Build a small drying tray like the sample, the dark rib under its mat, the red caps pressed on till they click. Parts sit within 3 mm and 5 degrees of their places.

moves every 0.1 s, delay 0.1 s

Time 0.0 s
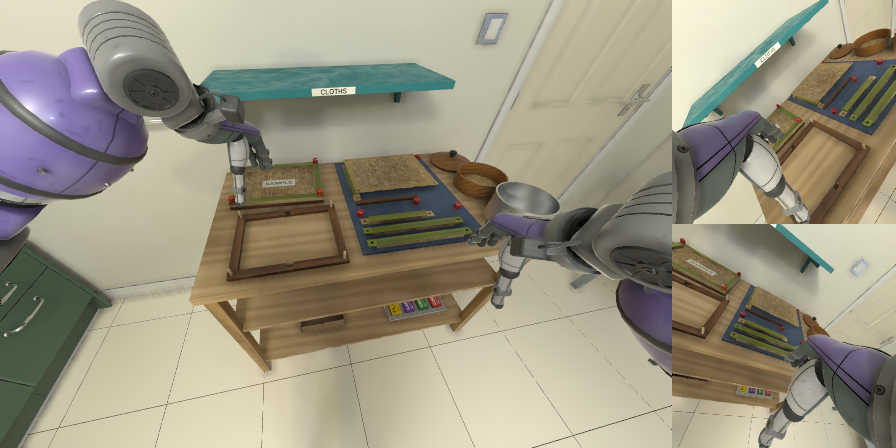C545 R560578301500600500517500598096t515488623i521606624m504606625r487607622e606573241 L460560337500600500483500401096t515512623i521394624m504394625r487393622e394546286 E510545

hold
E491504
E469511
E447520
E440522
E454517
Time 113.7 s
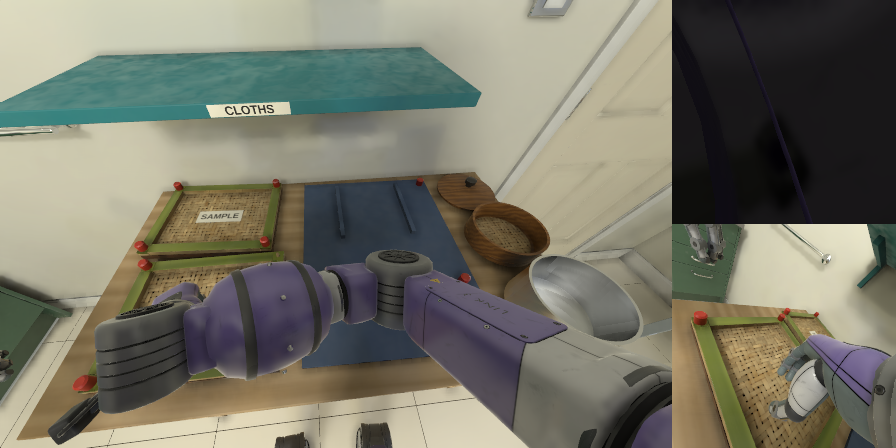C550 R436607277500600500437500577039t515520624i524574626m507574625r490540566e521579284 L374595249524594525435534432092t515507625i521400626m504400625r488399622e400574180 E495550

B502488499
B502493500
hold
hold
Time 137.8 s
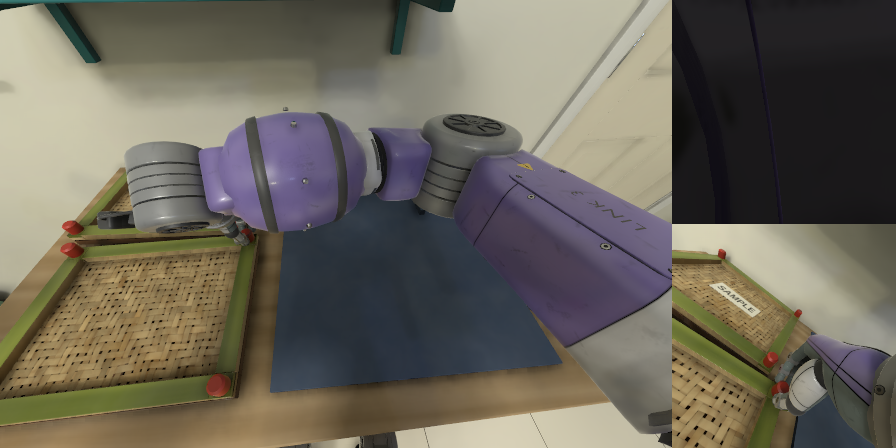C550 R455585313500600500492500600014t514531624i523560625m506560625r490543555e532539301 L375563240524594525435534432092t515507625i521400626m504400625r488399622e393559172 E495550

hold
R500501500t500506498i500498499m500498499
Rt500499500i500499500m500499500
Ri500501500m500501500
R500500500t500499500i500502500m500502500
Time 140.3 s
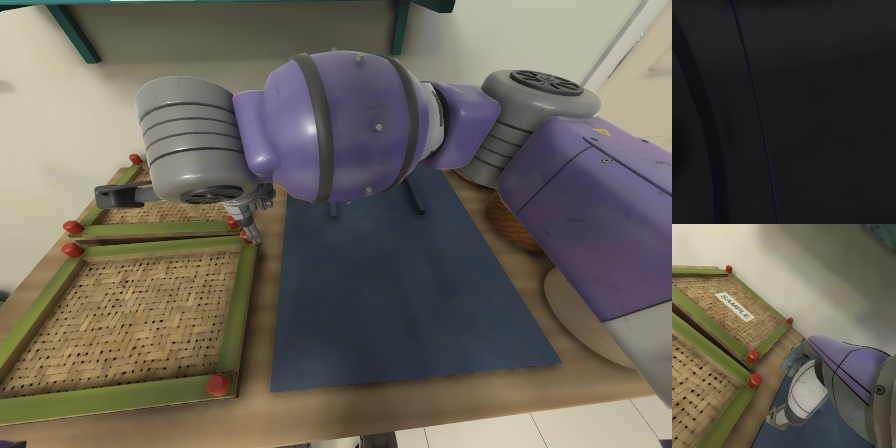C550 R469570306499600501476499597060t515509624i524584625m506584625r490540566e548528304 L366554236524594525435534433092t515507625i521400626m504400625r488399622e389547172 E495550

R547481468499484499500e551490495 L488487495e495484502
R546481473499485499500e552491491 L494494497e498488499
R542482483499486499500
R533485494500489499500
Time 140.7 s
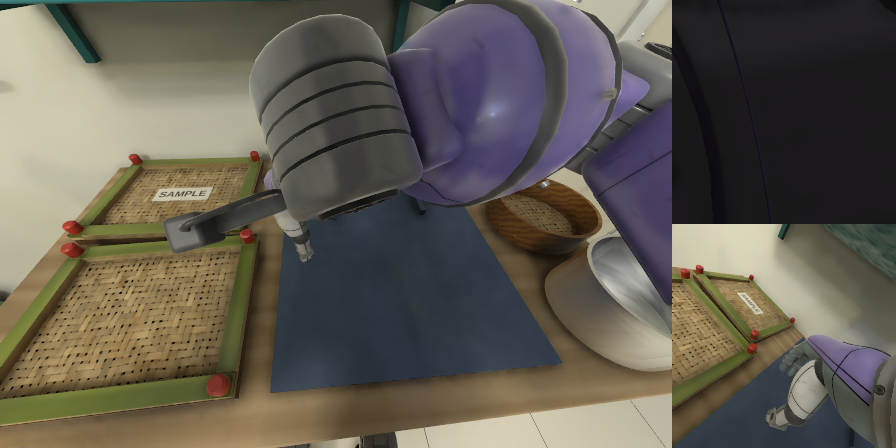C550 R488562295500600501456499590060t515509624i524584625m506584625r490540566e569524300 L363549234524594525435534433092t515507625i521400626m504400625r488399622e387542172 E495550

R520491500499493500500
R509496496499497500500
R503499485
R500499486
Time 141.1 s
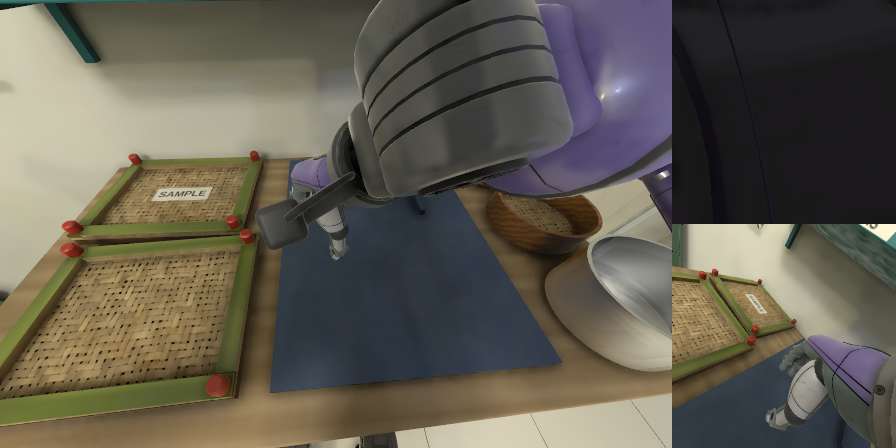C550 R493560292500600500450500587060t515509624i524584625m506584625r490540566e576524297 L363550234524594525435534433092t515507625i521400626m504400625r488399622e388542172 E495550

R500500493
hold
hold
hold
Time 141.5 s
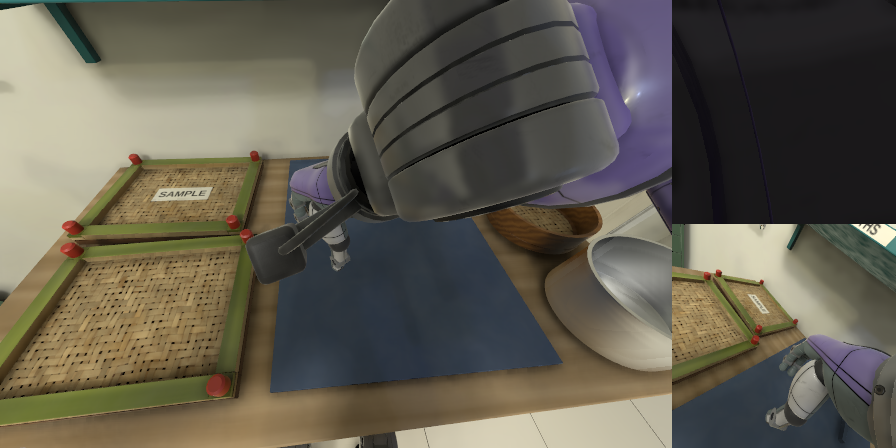C550 R493559291500600500450500587060t515509624i524584625m506584625r490540566e575523297 L363550234524594525435534432092t515507625i521400626m504400625r488399622e388542172 E495550

hold
hold
hold
hold
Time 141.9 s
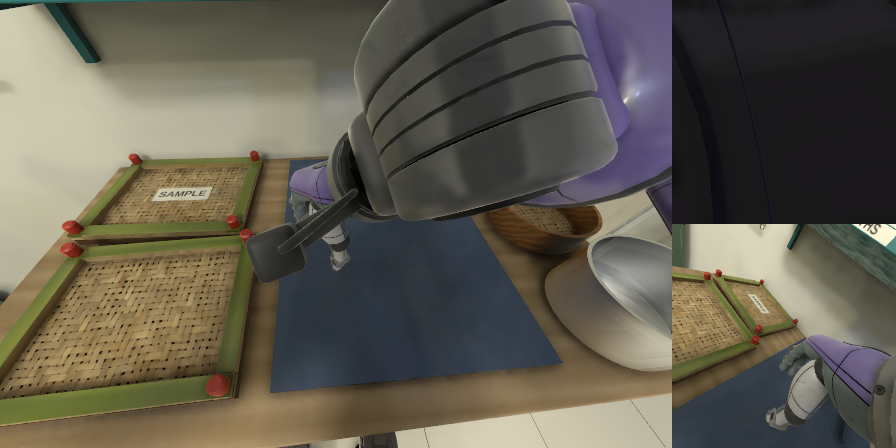C550 R493560291500600500450500587060t515509624i524584625m506584625r490540566e575523298 L363550234524594525435534432092t515507625i521400626m504400625r488399622e388542172 E495550

hold
hold
hold
hold
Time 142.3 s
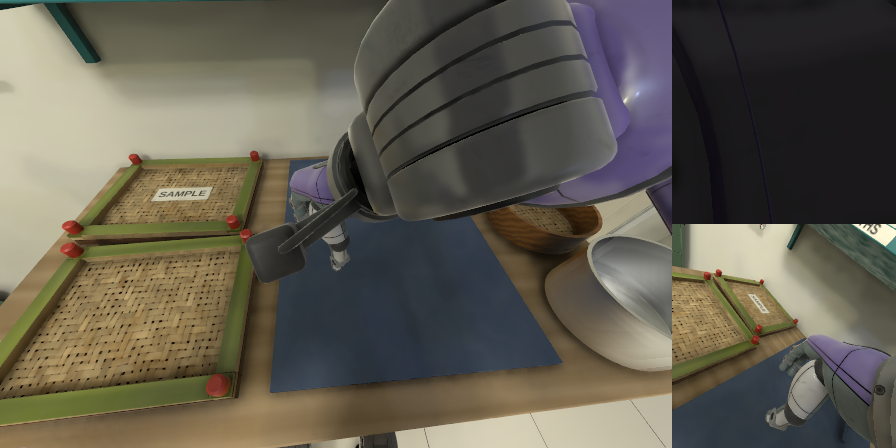C550 R493560291500600500450500587060t515509624i524584625m506584625r490540566e575523298 L363550234524594525435534432092t515507625i521400626m504400625r488399622e388542172 E495550

done
